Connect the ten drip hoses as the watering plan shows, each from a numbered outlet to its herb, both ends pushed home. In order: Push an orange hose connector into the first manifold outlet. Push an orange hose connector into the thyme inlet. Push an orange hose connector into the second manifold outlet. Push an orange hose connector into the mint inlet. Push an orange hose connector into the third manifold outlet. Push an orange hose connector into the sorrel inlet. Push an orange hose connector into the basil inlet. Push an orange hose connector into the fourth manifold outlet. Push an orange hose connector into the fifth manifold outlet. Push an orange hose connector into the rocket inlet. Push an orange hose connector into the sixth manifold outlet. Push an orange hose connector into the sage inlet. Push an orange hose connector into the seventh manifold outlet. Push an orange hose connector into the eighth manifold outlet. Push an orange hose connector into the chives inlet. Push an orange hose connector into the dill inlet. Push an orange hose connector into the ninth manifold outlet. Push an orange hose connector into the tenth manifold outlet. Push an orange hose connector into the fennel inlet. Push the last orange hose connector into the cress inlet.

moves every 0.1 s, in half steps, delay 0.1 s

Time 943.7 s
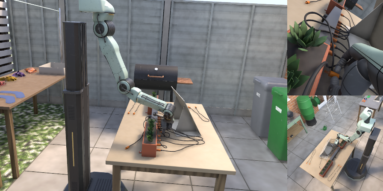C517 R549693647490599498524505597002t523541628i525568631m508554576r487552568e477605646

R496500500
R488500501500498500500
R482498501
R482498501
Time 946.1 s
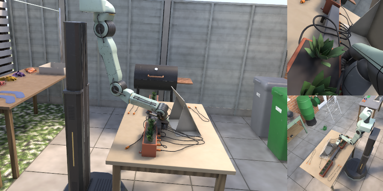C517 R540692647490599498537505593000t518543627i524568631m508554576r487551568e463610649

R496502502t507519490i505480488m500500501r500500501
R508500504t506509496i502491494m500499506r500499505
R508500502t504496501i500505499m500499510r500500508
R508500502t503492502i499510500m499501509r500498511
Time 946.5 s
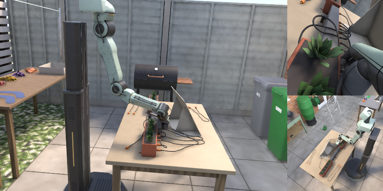C517 R541692648489599499536505593000t519542628i524568631m508554577r487551569e465610649

R506498502t503492502i498511500m499500507r500498508
R502496502t502493501i498509501m500499505
R502486500t501497500i499506501m500500502
R502474500m500500502
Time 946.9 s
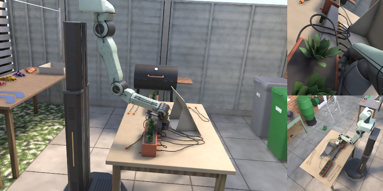C517 R542692648489599499536505593013t522534630i523579630m508553588r487548580e465610649

R504458502t500500499
R508446504t500501499i500498500
R518434503i501497500
R522426503
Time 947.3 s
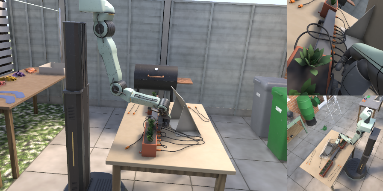C517 R543683648490599499536505593015t523533629i523582631m508553590r487548580e464610650

R520418503
R510416501498500500500
R485430485494498494500
R458450464489496489500
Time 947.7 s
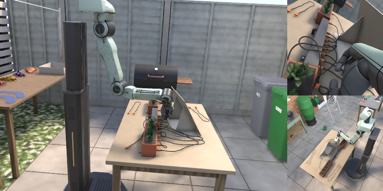C517 R547666648490600498536506593013t523534628i524579631m508553590r487548580e466610650

R433464443485494485500
R418472430481494481500
R412482424479492479500
R410492425479490481500
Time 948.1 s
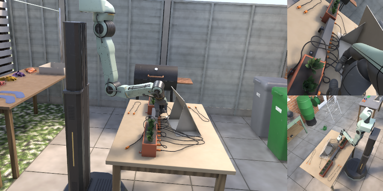C517 R534656637503599487534511593013t523534628i524579631m508553590r487548580e452613653

R410496425477490481500
R412498424477490481500
R414500428479490481500
R418500432479490483500
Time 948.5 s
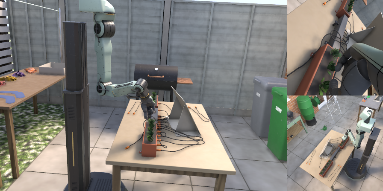C517 R515654620521594473530521593013t523534628i524579631m508553590r487548580e437614661

R427498440481492487500
R435498447483492489500
R450502461486492491500
R465506474488494493500
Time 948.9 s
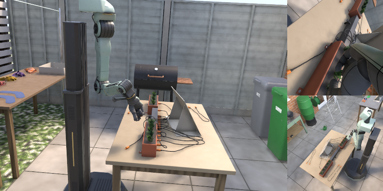C517 R500653606535586463526528592013t523534628i524579631m508553590r487548580e432614669

R481506485492498494500
R494504494
R500502498498500502500
hold
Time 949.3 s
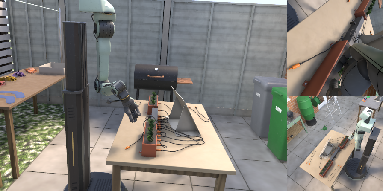C517 R495654602541582460525532591013t523534628i524579631m508553590r487548580e432613672

R500500500
R508488494500508500500
R519472481500518500500
R536456466500526500500
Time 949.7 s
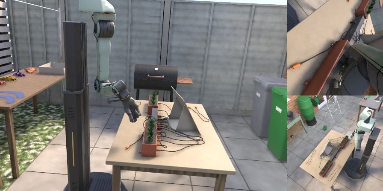C517 R496653602539582459527533590013t523534628i524579631m508553590r487548580e432613671

R554444451500532500500
R567436442500538500500
R575428436500540498500
R577422436500542498500
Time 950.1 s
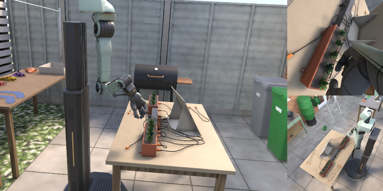C517 R506641591527582450548533581013t523534628i524579631m508553590r487548580e438614660

R575420440500544498500
R575418442500544498500
R575416442500542498500
R573412442500542498500
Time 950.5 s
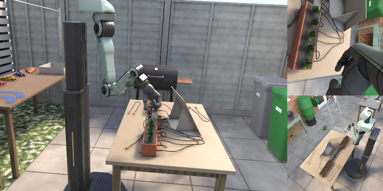C517 R522623577510582444572533561013t523534628i524579631m508553590r487548580e452611642

R571412444498544500500
R566422451498538500500
R554436459500528500500
R538454468500520500500
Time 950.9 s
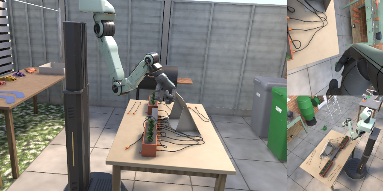C517 R537605565491582444588533535013t523534628i524579631m508553590r487548580e472602627

R527468477498512498500
R515482487
hold
R500500500500500500500
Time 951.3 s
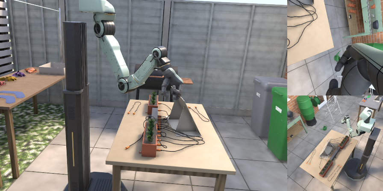C517 R544597559486582445591533526013t523534628i524579631m508553590r487548580e480596621

hold
hold
B499500502
B495500507
B490500514
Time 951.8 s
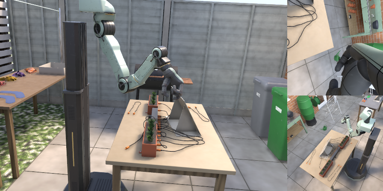C517 R544597559486582445591533526013t523534628i524579631m508553590r487548580e480596621

B485500521
R496498502 B481500527
B477499533
B474499539
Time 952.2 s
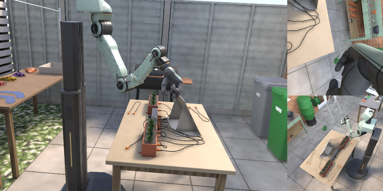C517 R544597567489582444589533531013t523534628i524579631m508553590r487548580e476596625

R500500502 B470499543
B466498548
B463498554
B460498556
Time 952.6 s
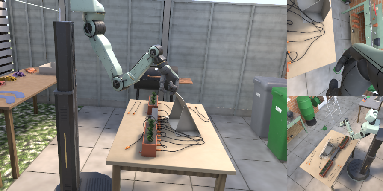C517 R542597585497582443584533543013t523534628i524579631m508553590r487548580e467596634

B458498559
R500500500 B456497563
B455497566
B454497565
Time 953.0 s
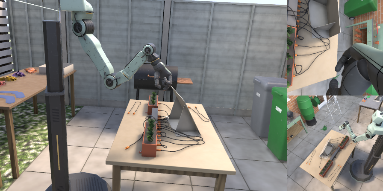C517 R535597609507582444575533558013t523534628i524579631m508553590r487548580e453596643

B453497566
B453497567
B454497566
B455497565
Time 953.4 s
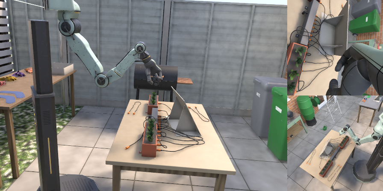C517 R523597634519582446561533572013t523534628i524579631m508553590r487548580e435596650

B455497563
B457497560
B459497558
B462498554
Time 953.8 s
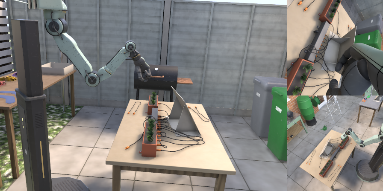C517 R506597655529582451546533583013t523534628i524579631m508553590r487548580e418596653

B465498549
B468498545
B472498540
R502500499 B476498534
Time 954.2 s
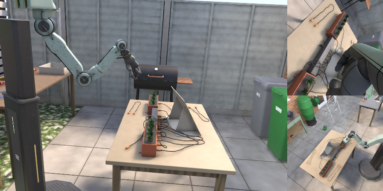C517 R490597668537582456532533589013t523534628i524579631m508553590r487548580e403596652

B480499528
B484499522
B488499517
R503502501 B493499512
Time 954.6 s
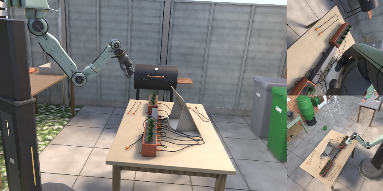C517 R480597674541582460524533591013t523534628i524579631m508553590r487548580e395596651

hold
hold
hold
R500500500
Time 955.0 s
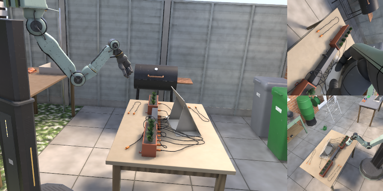C517 R478597675541582461522533592013t523534628i524579631m508553590r487548580e393596650

hold
hold
hold
hold
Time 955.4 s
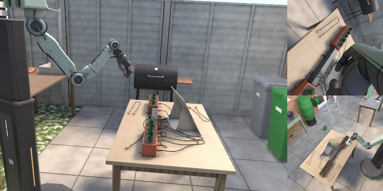C517 R478597676541582461522533592013t523534628i524579631m508553590r487548580e393596651

B500500500
B504500500
B511500500
B519500501
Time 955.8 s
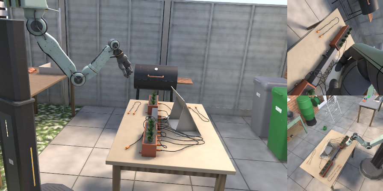C517 R479597676541582461522533592013t523534628i524579631m508553590r487548580e394596651

B526500504
B534500506
B540501506
B546501506
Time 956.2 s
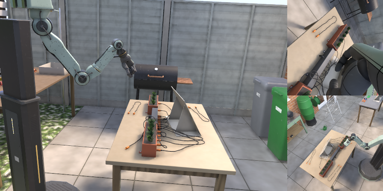C517 R485597684541582461523533592013t523534628i524579631m508553590r487548580e400596660

B551501504
B554501502
B558501502
B560501501
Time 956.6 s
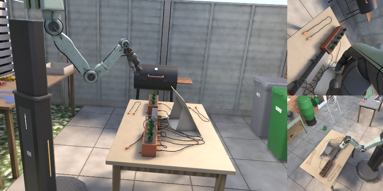C517 R497597703541582461523533592013t523534628i524579631m508553590r487548580e412596679

B562501500
B562501500
B561501499
B559501498
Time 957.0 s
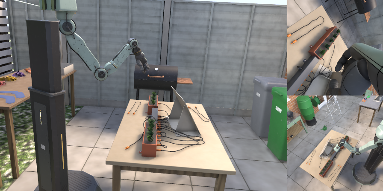C517 R512597727541582461522533592013t523534628i524579631m508553590r487548580e426596702

B557501498
B553501498
B548501497
B542501497
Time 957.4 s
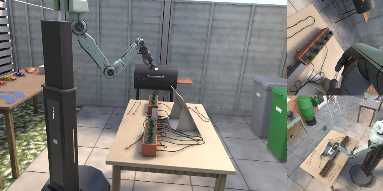C517 R525597748541582461522533592013t523534628i524579631m508553590r487548580e440596723

B537500497
B530500497
B522500499
B515501500
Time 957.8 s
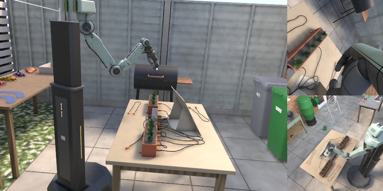C517 R535597762541582460523533592013t523534628i524579631m508553590r487548580e449596737

hold
hold
hold
hold
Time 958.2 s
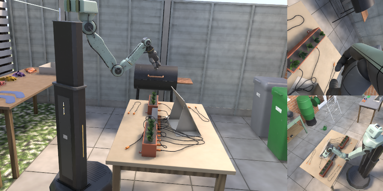C517 R537597765541582460523533592013t523534628i524579631m508553590r487548580e451596740

hold
hold
hold
hold
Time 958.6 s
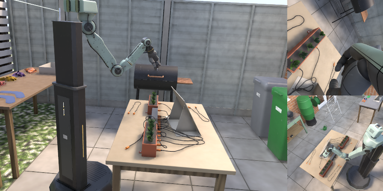C517 R537597764541582460523533592013t523534628i524579631m508553590r487548580e451596740

hold
hold
B500500500
B501500498
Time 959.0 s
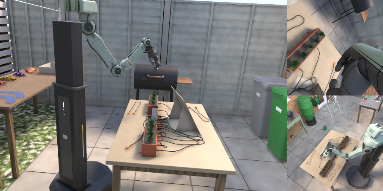C517 R537597764541582460523533592013t523534628i524579631m508553590r487548580e451596740

B504500493
B508500486
B511500478
R503502501 B514500471
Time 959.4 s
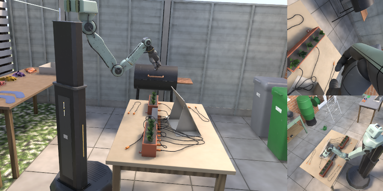C517 R538597763540582460524533591013t523534628i524579631m508553590r487548580e453596740

B518499464
B521499459
R502500499 B523499454
B526499449
